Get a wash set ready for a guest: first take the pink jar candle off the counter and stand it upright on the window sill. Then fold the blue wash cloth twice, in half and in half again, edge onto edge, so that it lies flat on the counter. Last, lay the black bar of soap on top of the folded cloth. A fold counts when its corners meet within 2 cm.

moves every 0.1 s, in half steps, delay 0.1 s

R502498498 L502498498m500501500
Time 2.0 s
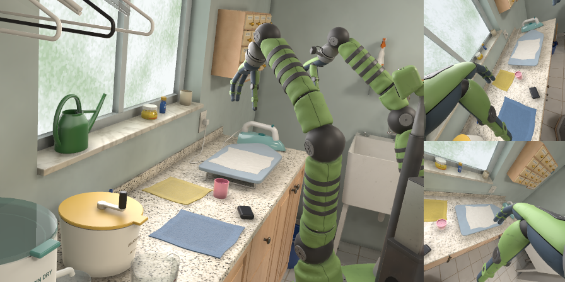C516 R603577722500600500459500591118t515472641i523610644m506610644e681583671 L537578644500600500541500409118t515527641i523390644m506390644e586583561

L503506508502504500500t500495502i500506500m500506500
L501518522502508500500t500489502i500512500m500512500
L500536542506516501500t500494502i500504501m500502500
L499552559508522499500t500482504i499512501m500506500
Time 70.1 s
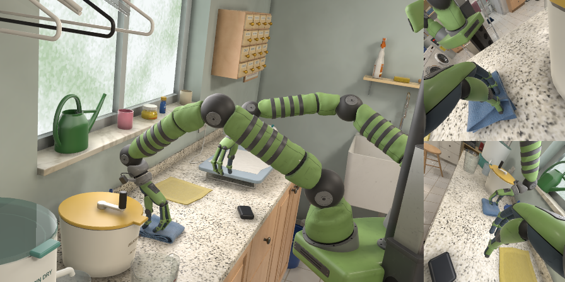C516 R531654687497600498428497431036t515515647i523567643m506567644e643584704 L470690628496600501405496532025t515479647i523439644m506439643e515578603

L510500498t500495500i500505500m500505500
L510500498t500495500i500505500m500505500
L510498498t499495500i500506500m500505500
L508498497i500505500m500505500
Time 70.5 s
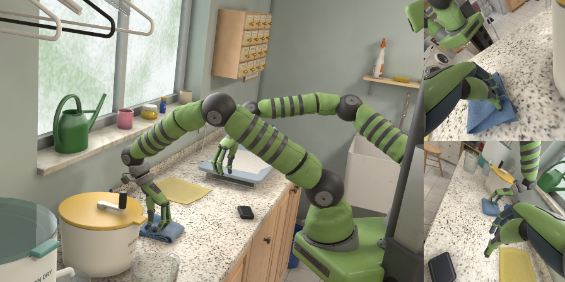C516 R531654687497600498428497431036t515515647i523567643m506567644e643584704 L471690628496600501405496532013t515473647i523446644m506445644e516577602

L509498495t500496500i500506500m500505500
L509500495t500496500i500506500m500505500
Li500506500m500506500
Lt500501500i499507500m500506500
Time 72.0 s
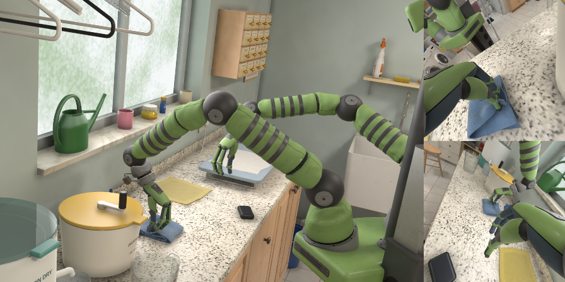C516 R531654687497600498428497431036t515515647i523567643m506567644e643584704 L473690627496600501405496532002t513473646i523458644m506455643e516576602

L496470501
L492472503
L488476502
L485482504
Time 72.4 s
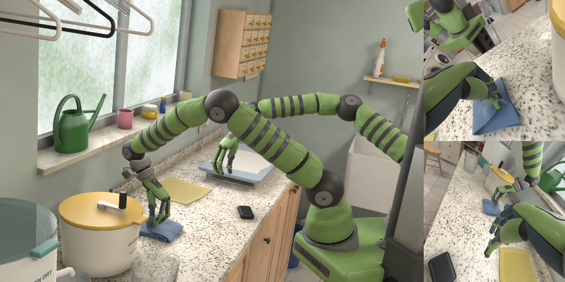C516 R531654687497600498428496431036t515515647i523567643m506567644e643584704 L471685627496600501405496532002t513473646i523458644m506455643e517574602

L486488502
L492492501
L496494499
L500496500
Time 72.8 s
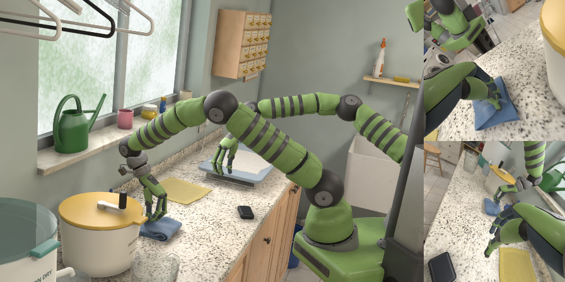C516 R531654687497600498428497431036t515515647i523567643m506567644e643584704 L468683628496600501405496532002t513473646i523458644m506455643e517575602

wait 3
L500498500t502483500i498508496m500504498
Lt502493500i500497498m500495499
L498498500t502505500i501484500m500485500
L498496500t501511500i500480500m500484500
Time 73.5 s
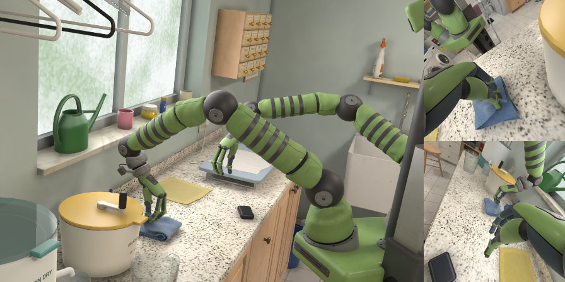C516 R531654687497600498428497431036t515515647i523567643m506567644e643584704 L468683628496600501405496532002t514472647i524456644m506453644e517575602

L496496501t500513500i499482501m500487501
L496496501t500507500i499492500m500494500
L496498501t500502500
L496498501i500501500
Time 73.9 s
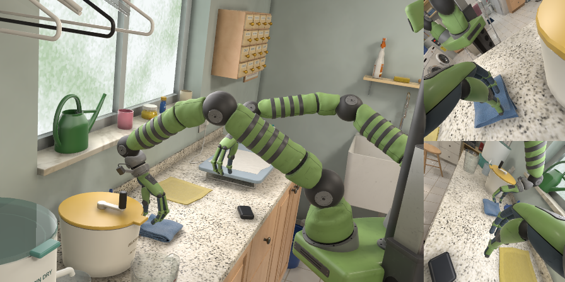C516 R531654687497600498428497431036t515515647i523567643m506567644e643584704 L467683629496600501405496532033t515483647i523435644m506435644e516576603

L496498501
L496498501
L496498501
hold
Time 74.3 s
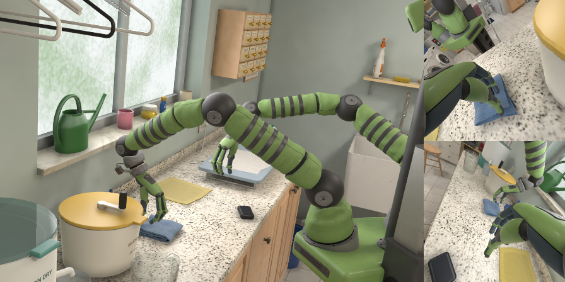C516 R531654687497600498428497431036t515515647i523567643m506567644e643584704 L465683629496600501405496532033t515483647i523436644m506435643e516577603

hold
L502496500
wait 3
R513498518500504500500
R525498538500510500500
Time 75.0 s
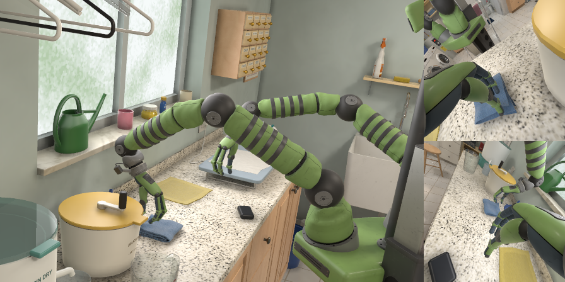C516 R531654687497600498428497431036t515515647i523567643m506567644e643584704 L465683629496600501405496532033t515483647i523436644m506435643e515578604

R539498564500516500500
R547500578500520500500
R553504593500524500500
R554506597500526500500
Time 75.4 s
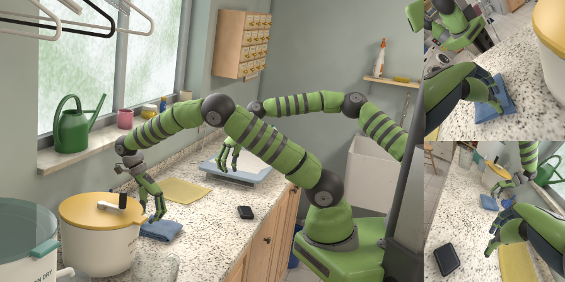C516 R537654697497600498422497438036t515515647i523567643m506567644e649581708 L465683629496600501405496532033t515483647i523436644m506435643e515578604

R556508599500526500500 L502498498
R556510599500524500500
R558512598500524500500
R557512595500524500500
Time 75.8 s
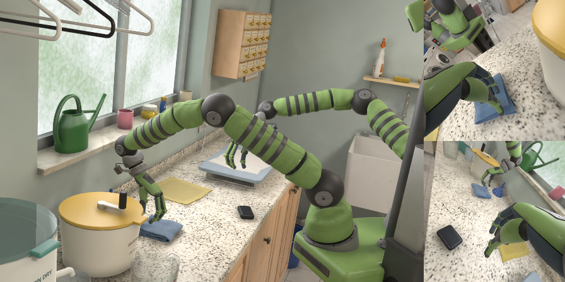C516 R547656715497600498413496451036t515515647i523567643m506567644e660578715 L465683629496600501405496532033t515483647i523436644m506435643e515578603

R552512589500524500500
R545512579500520500500
R539510566502514500500
R532508555502508500500
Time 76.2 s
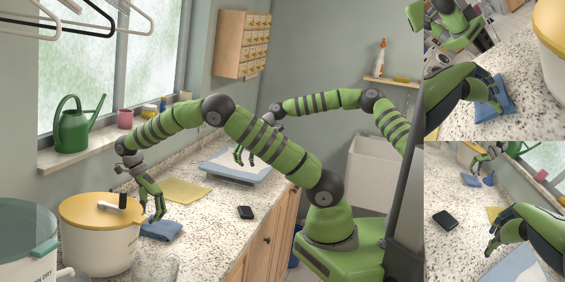C516 R557659733497600498406496466036t515515647i523567643m506567644e670577721 L465683629496600501405496532033t515483647i523436644m506435643e515578603

R526504540
R518502527
R512500514
R505498507
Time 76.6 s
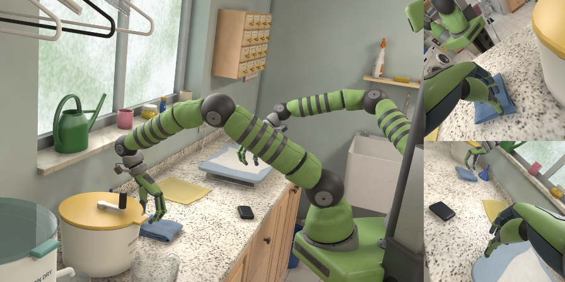C516 R561660740497600499405497468036t515515647i523567643m506567644e673578722 L465683629496600501405496532033t515483647i523436644m506435643e515578603

hold
hold
hold
L523494511500496500500t500503500i500497500m500497500
